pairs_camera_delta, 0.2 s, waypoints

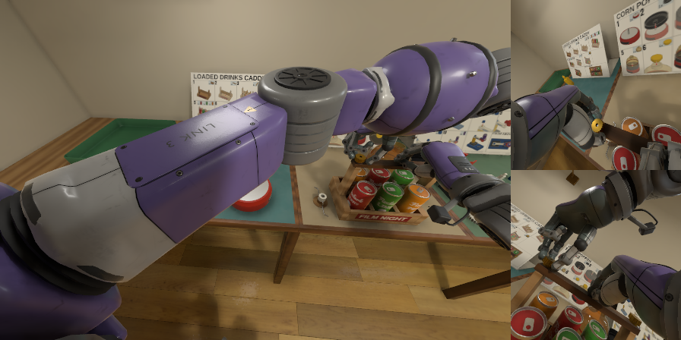R 380 -18 437, 6 4 100, 5 -100 4, 0, tips 16 52 121, 25 55 126, 6 55 126, -10 42 59. L 274 -36 439, 1 73 68, 69 49 -54, 25, tips 15 -26 124, 24 -66 126, 6 -66 125, -10 -40 66. Base. Head 29 44. Camera 478, 0 -72 -69

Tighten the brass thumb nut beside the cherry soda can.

R: position x=+0 y=+9 z=+11 rotation rx=-1.5 ry=-0.3 rz=+0.4 thumb thumb_x=+0 thumb_y=-3 thumb_z=+1 index index_x=-1 index_y=-5 index_z=-1 middle middle_x=+0 middle_y=-7 middle_z=-2 ring ring_x=+0 ring_y=+0 ring_z=+0 | L: position x=+0 y=+1 z=+1 rotation rx=+0.2 ry=-2.3 rz=-1.5 grip=-8 thumb thumb_x=+0 thumb_y=-3 thumb_z=+0 index index_x=+0 index_y=+6 index_z=+0 middle middle_x=+0 middle_y=+5 middle_z=+0 ring ring_x=+0 ring_y=+0 ring_z=+0 | base forward=+0 left=+0 turn_left=+0.0 | head pan=-0.2 tilt=+0.0
